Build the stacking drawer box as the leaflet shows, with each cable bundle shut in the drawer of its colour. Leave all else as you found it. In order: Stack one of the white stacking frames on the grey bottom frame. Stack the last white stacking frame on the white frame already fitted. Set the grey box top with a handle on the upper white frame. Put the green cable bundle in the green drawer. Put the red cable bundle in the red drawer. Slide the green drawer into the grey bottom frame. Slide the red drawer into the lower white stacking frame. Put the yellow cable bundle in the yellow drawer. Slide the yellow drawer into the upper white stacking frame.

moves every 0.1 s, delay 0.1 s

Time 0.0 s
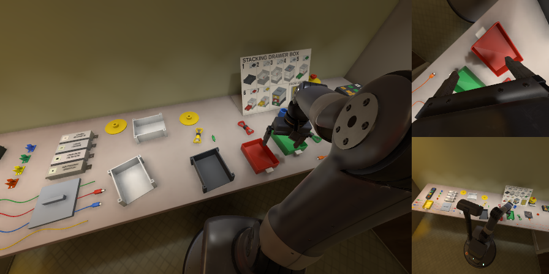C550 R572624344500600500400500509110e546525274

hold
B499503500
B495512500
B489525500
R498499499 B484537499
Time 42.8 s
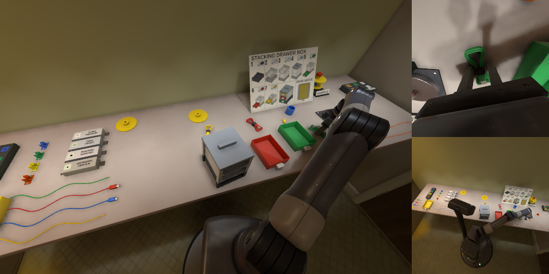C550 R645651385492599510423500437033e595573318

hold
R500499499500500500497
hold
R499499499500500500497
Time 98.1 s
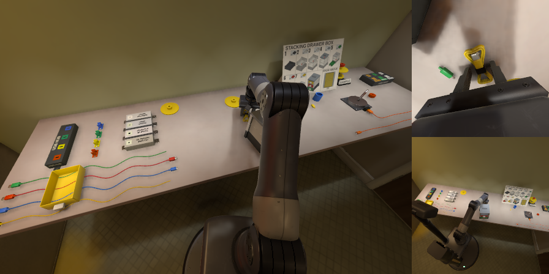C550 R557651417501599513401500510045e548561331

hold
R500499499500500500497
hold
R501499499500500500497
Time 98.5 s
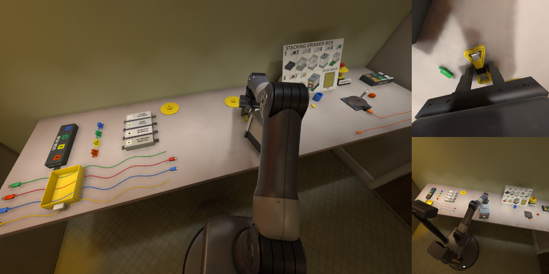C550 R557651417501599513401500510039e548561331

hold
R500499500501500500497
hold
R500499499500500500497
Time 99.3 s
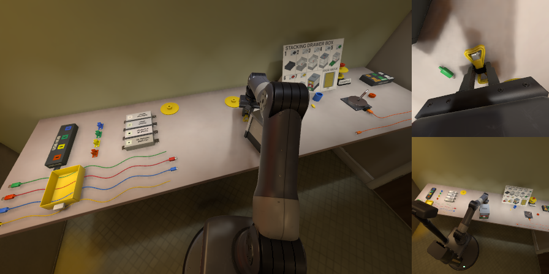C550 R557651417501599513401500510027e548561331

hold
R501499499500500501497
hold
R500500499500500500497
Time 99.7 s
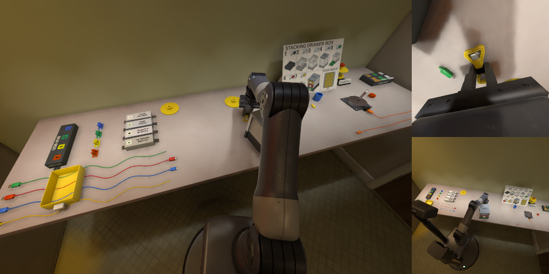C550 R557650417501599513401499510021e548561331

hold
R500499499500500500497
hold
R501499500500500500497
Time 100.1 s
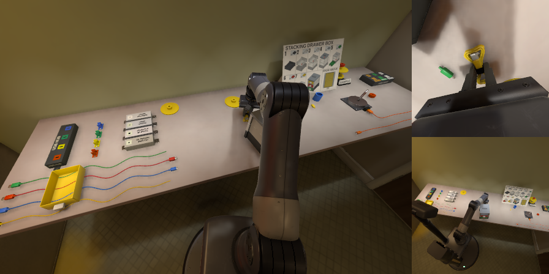C550 R557650417501599513401499510019e548561331

hold
R500500499
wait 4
R500489499
R500478499
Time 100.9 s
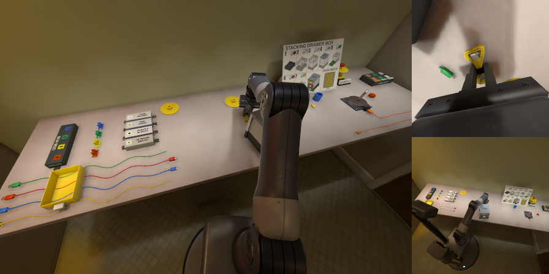C550 R557651417501599513401500510019e548561331

R500465499
R501458499
R501456499
R500458499
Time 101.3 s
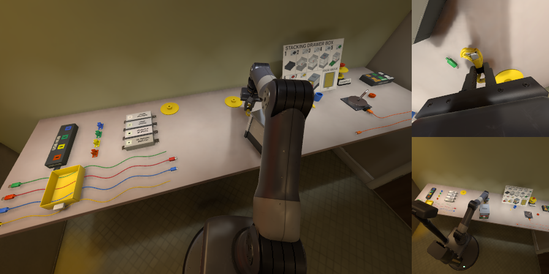C550 R557637417501599513401500510019e548557328

R500467500
R500478500
R501489499
hold
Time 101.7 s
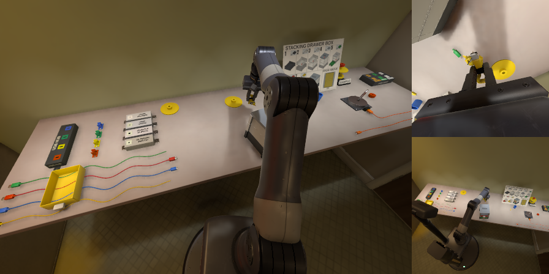C550 R557624417501599513401500510019e548555326

hold
hold
hold
hold
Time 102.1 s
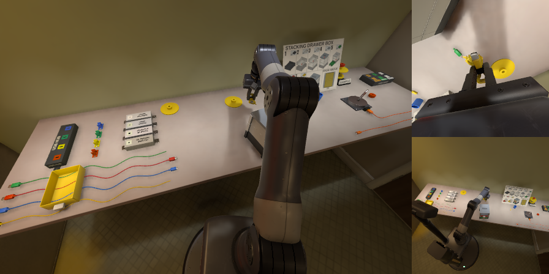C550 R557623417501599513401500510019e548554326

hold
R500500499
hold
hold
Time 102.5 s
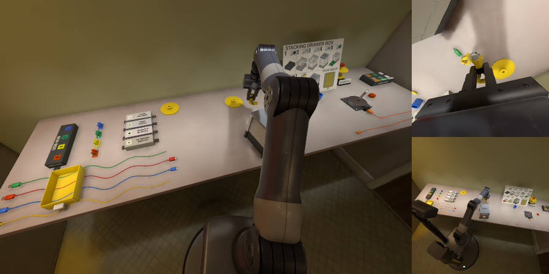C550 R557623417501599513401500510019e548554326

R500499499
hold
hold
B499501500
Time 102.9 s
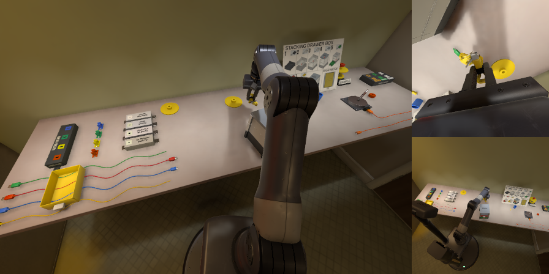C550 R557623417501599513401500510019e548554326

B494507500
B485516500
B475525500
B467533501
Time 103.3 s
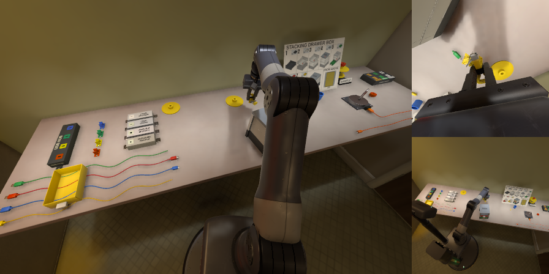C550 R556623417501599513401499510019e547554325

B462539501
B458544500
B456545500
B456545501
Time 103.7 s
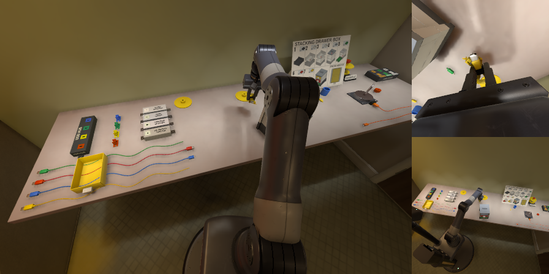C550 R557623417501599513401499510019e547554326

B458543501
B461540500
B467534500
B474527501
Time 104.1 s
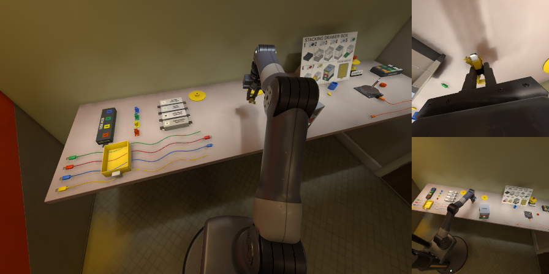C550 R557623417501599513401500510019e548555326

B482519501
B491509500
hold
hold
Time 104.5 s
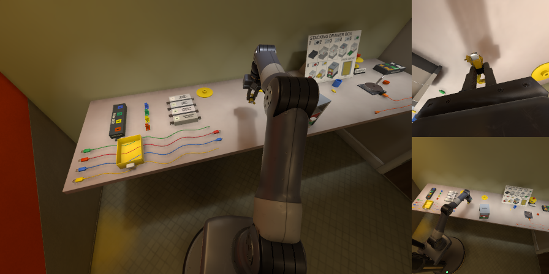C550 R557623417501599513401500510019e548554326

hold
hold
hold
hold
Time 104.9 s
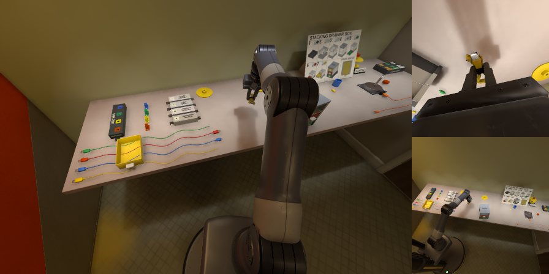C550 R557623417501599513401500510019e548555326

hold
hold
R489499494500499500500
R476500488500498500500
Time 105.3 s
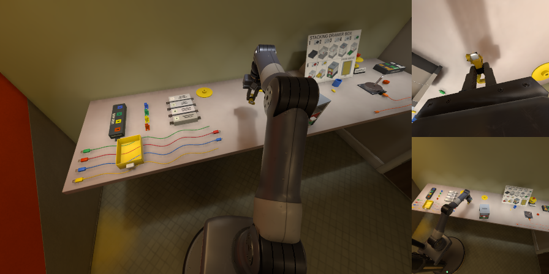C550 R557623417501599513401500510019e548554326

R463500482500497500500
R456501478500497500500
R452501477501496500500
R450501476500496500500
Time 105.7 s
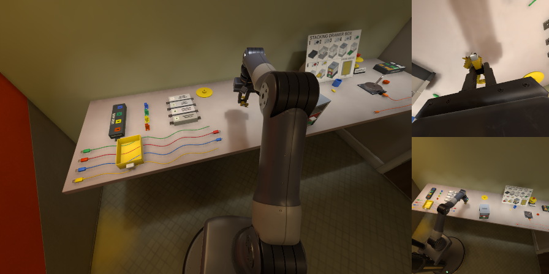C550 R542623411501599513400500506019e541548320

R451501476500496500500
R451502476500496500500
R452501476500496501500
R451501476500496501500
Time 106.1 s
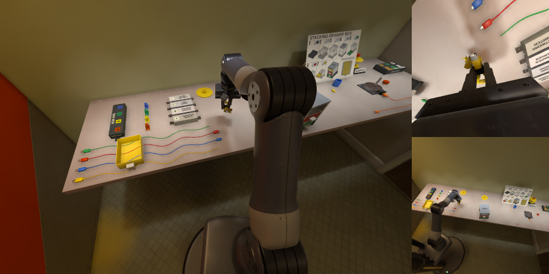C550 R521625401500599514400500500019e533542313

R452501477500496500500
R451501476500496500500
R451501476500496501500
R451502476500496501500
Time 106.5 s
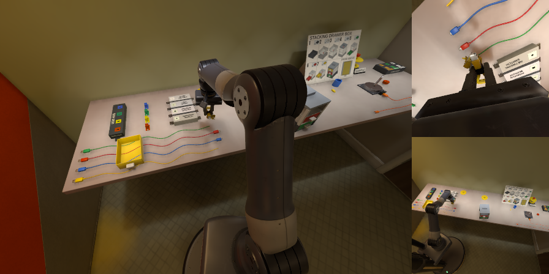C550 R500625391499599514400500494019e525539307

R451502477500496500500
R452501477500496500500
R452501476500496500500
R452501476500496501500
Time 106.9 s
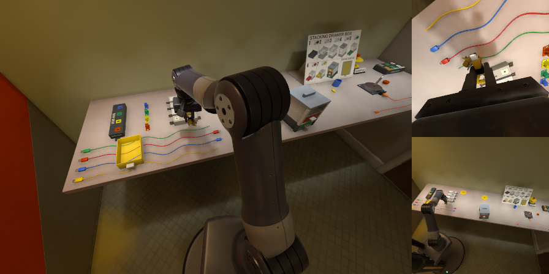C550 R478626381499599514401500488019e516539303

R451502476500496501500
R452501477500496501500
R452501477500496500500
R452501476500496500500
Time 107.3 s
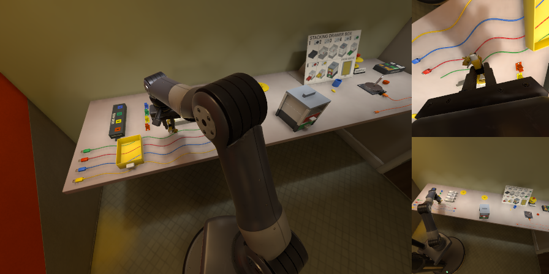C550 R457627371498599514402500483019e508541301

R452502477500496501500
R451502476500496501500
R452501476500496500500
R453501477500496500500
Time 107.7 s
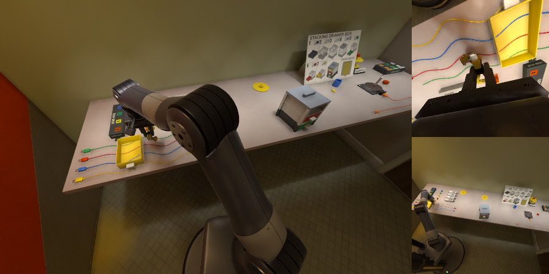C550 R435628361497599514403500477019e497546299

R458501480500497501500
R467501484500498501500
R479500489500498501500
R489500494
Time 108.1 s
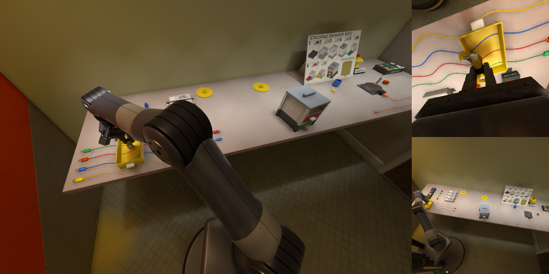C550 R417629353496599514404500472019e487552297

R496499498
hold
R501499499
hold
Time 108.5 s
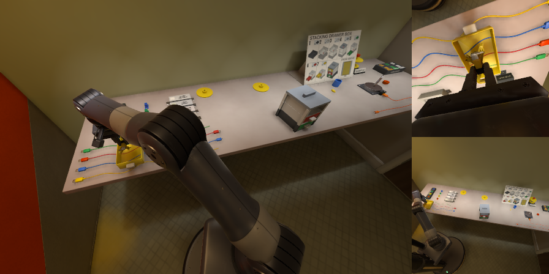C550 R414629351496599514404500471019e485554297

hold
hold
hold
hold
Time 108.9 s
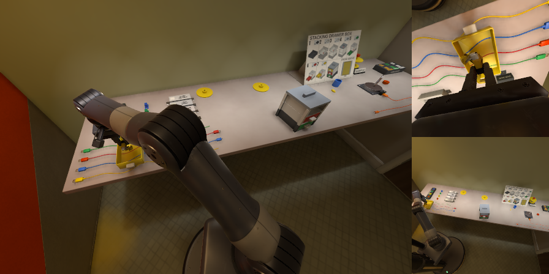C550 R414629351496599514404500471019e485553297

hold
hold
hold
hold
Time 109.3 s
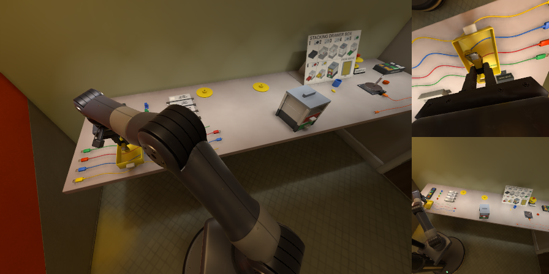C550 R414629351496599514404500471019e485553297

hold
hold
hold
hold
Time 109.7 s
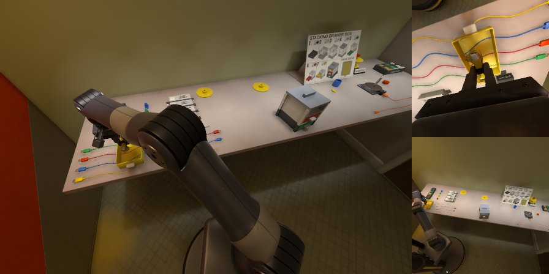C550 R414629351496599514404500471019e485553297

hold
hold
hold
hold
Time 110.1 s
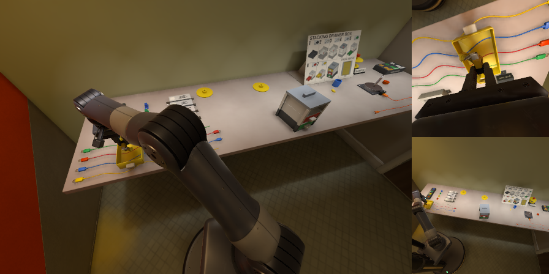C550 R414629351496599514404500471019e485553297

R500510501
R500522503500499499500
R501528503
R501528501500499500500
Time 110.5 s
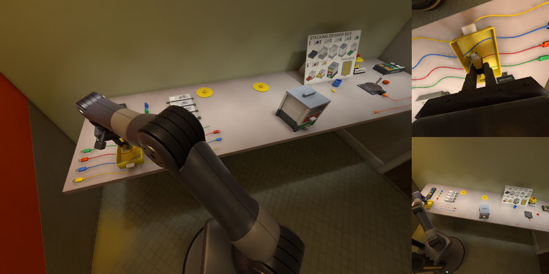C550 R414634352496599513404500471019e484555298

R501526500
R501524499
R501518499
R501511499
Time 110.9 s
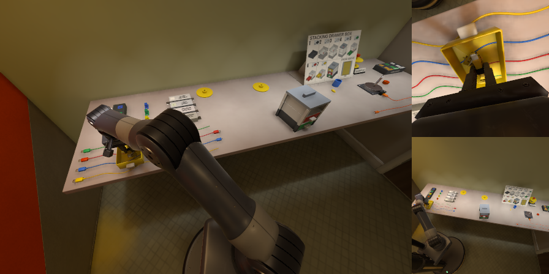C550 R414646352496599513405500470019e482559300

R501505500
hold
hold
hold
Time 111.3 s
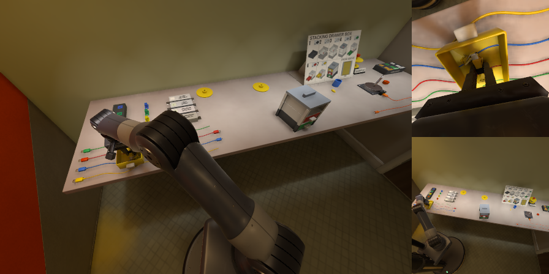C550 R414649352496599513405500470019e481560300

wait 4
R501498500500500500514
hold
hold
hold
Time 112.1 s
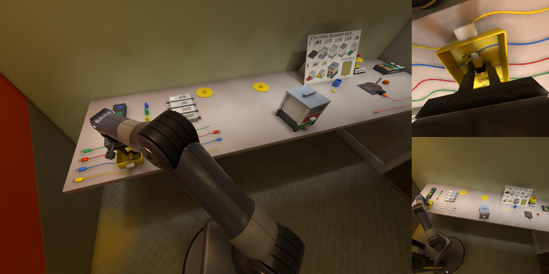C550 R414649353496599513405500470033e481560300

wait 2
R501488499500500500532
R502476496502500501500
R505467488507500503500
R507465480512500504500
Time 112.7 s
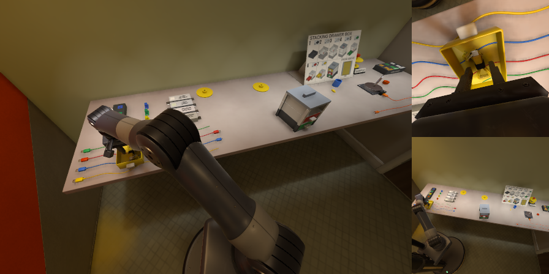C550 R414644352496599514405500470044e483557299

R508472475515500505500
R508483473517500505500
R509493473517500505500
R508499474516500505500
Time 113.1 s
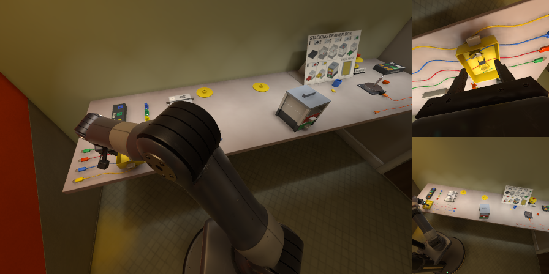C550 R417633342489593535405500470065e491543285

R507503477514500505500
R506504482511500504500
R505502488507500503500
R503501494504500501500
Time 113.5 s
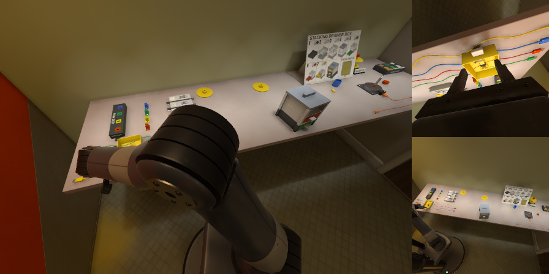C550 R420634333483583554405500470065e495538276

R501500498
R501500499
hold
hold
hold
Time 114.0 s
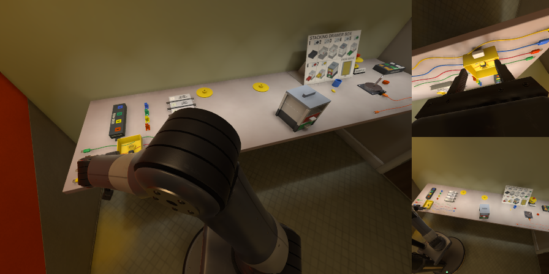C550 R421634331482581557405500470065e496537275

hold
hold
R501500501
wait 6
R501511499500500501481
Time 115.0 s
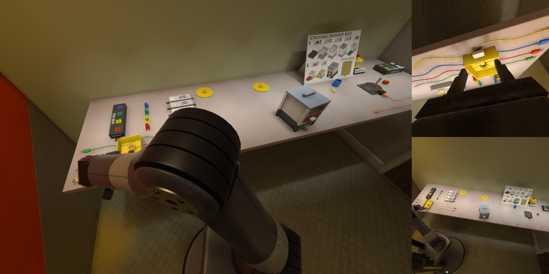C550 R421634331482581557405500470065e495537275

R501522500
R501526502
R500524504
R499519506
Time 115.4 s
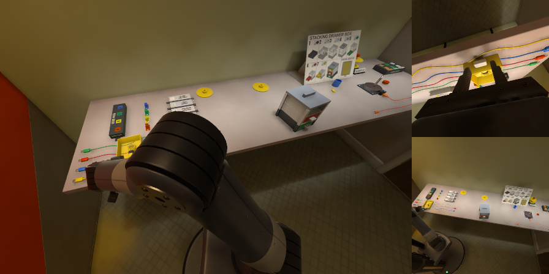C550 R421643332482580557405499470046e492540277

R499513507
R499506505
hold
R501499500
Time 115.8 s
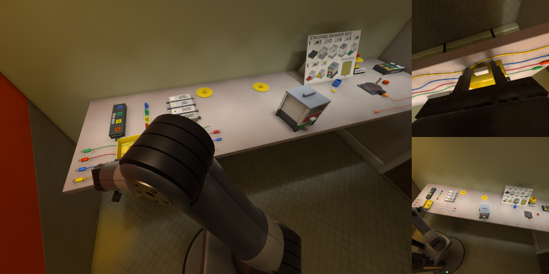C550 R420648334482580557405499470046e488543279

R501499500500500500460
R501499500500500500460
R501499500500500500460
hold
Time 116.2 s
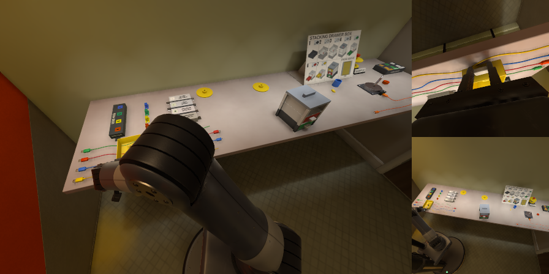C550 R420648334482580556405499470032e488543279

hold
hold
R502486500
R506473501
R519465504
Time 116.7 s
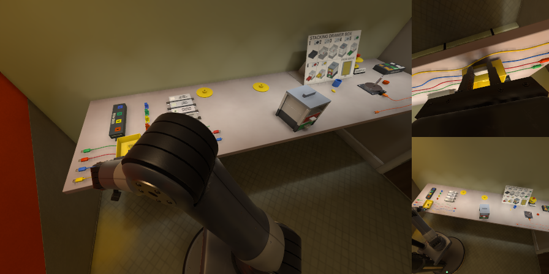C550 R421644334482581556405499470031e489542279

R533466508
R544472510
R551480512
R552485512500499500500
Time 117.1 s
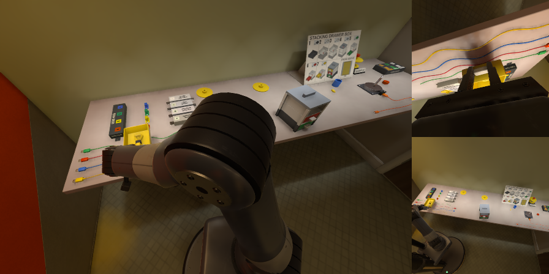C550 R435632338481581556405499470031e504533276

R553486511
R553486510501499499500
R553486510
R553486510
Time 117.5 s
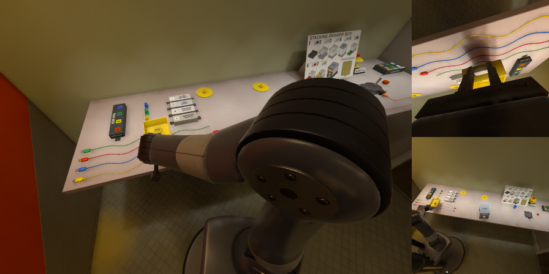C550 R458626342480581556405499468031e521527272

R555486510500500500500
R554486509500499500500
R554485509
R554486508
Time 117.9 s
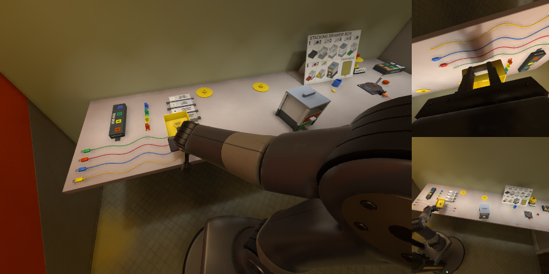C550 R481621346480581555406499467031e536524263

R554486508
R555486507501499499500
R555486507
R554486507
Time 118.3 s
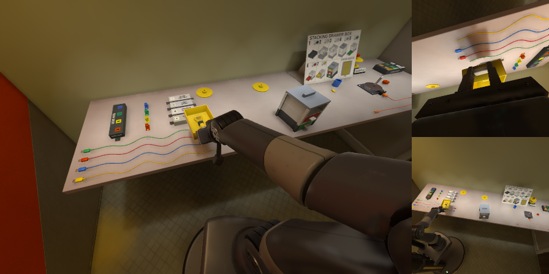C550 R504615349479580556406499466031e543524251

R554487506500499499500
R554487505
R554486505
R555486505
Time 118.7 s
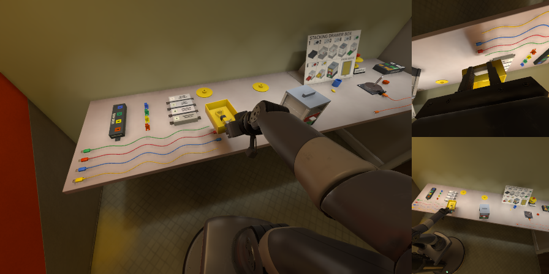C550 R527609352478580556407500464031e541525244

R554487505500499500500
R555487504
R556487503
R555487503500499499500
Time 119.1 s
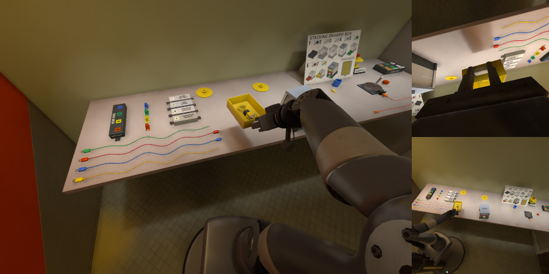C550 R550603353478580556407499463031e536525247

R554487503
R554487502
R555487501500499500500
R554488501
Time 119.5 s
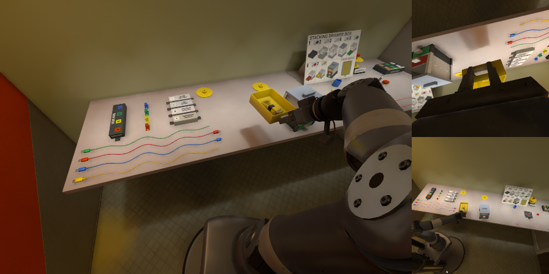C550 R573597354477580555407500462031e538524256

R553488501
R553487500
R553487499500499500500
R554488498
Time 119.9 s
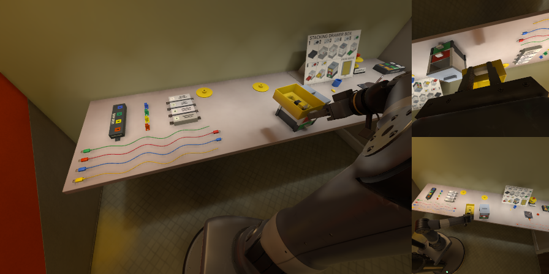C550 R596592354477580555408500461031e548525266

R554489498
R555490498500499499500
R554493497
R553499497
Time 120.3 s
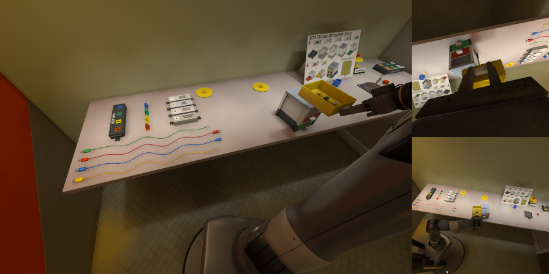C550 R620587353476581554409500459031e563528274

R553506496
R550517496501499500500
R544528496
R531540498
